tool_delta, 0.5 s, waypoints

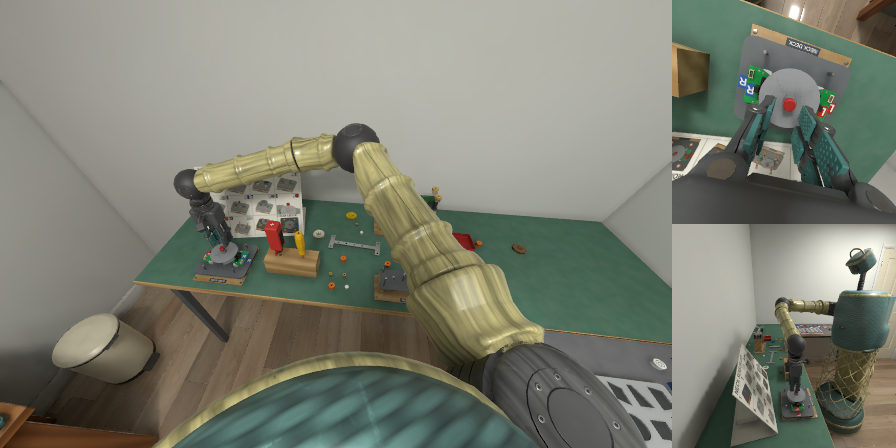R -413 597 545, 1 100 0, -99 1 12, 33. Base. Head -24 44. Camera 720, 0 69 72, 100 0 0

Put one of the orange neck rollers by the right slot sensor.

R458405481500500500500 B500500500
